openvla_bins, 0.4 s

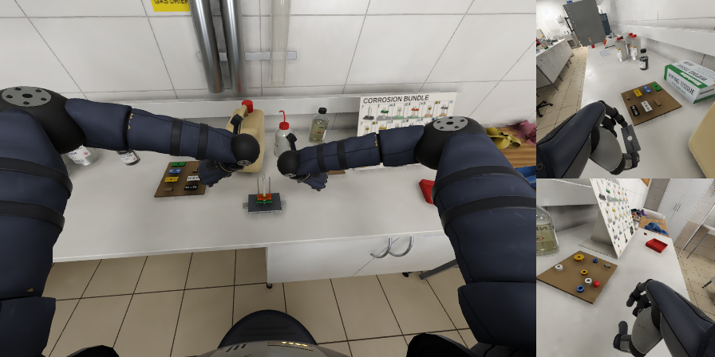R 159 10 684, -3 36 93, 100 -6 5, 16, tips 17 25 107, 17 68 108, 7 44 74, -10 40 66, -21 39 60. L -166 -12 591, -3 32 95, 100 -5 5, 30, tips 15 -15 124, 15 -75 125, 6 -44 66, -10 -42 58, -21 -41 53. Base. Camera 561, 0 -68 -73

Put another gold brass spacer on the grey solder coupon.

165 83 174 128 128 128 43 128 128 128 128 128 128 128 128 128 128 128 128 128 128 128 190 139 87 128 128 128 41 128 128 128 128 128 128 128 128 128 128 128 128 128 128 128 128 128 128
